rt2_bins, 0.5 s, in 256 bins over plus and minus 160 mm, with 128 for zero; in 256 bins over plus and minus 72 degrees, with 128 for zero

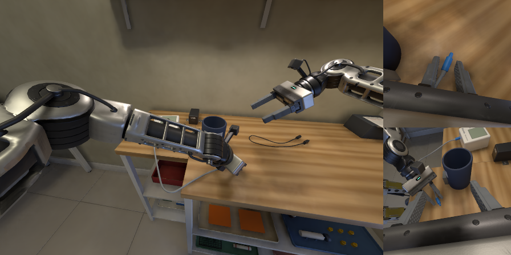R 452 -320 195, 17 80 -57, 98 -20 0, 82. L 399 -239 16, 25 -61 -75, -93 -37 0, 29. Base. Head -12 35. Camera 126 -18 400, 80 -16 -58, -20 -98 0

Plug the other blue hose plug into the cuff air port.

0 128 128 128 128 128 128 65 128 128 128 127 128 128 255 128 128 128 128 128
